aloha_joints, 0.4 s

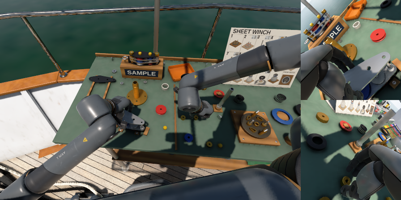R joints 89 68 -118 116 -117 81 -26, 406 -293 32, 0 0 -100, 17 -99 0, 31, tips 17 23 124, 26 70 125, 6 70 125, -13 41 67. L joints 12 36 -47 134 14 -79 32, 434 48 86, 1 3 -100, -85 52 1, 52, tips 17 -11 123, 26 -78 124, 6 -80 125, -14 -43 56. Torso joints 714. Base. Head -10 54. Camera 122 -13 609, 58 -10 -81, -17 -99 0
[0.205, 0.637, -0.815, 2.333, 0.248, -1.380, 0.560, 0.54, 0.017, -0.011, 0.123, 0.026, -0.078, 0.124, 0.006, -0.080, 0.125, -0.014, -0.043, 0.056, 1.552, 1.181, -2.065, 2.025, -2.039, 1.413, -0.455, 0.32, 0.017, 0.023, 0.124, 0.026, 0.070, 0.125, 0.006, 0.070, 0.125, -0.013, 0.041, 0.067, 0.714, 0.000, 0.000, 0.000, -0.173, 0.942]

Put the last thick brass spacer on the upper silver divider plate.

[0.198, 0.638, -0.826, 2.315, 0.238, -1.367, 0.558, 0.38, 0.018, -0.031, 0.121, 0.025, -0.068, 0.123, 0.006, -0.070, 0.123, -0.013, -0.043, 0.056, 1.522, 1.152, -2.067, 1.999, -2.056, 1.398, -0.436, 0.31, 0.017, 0.023, 0.124, 0.026, 0.070, 0.125, 0.006, 0.070, 0.125, -0.013, 0.041, 0.067, 0.714, 0.000, 0.000, -0.001, -0.173, 0.942]
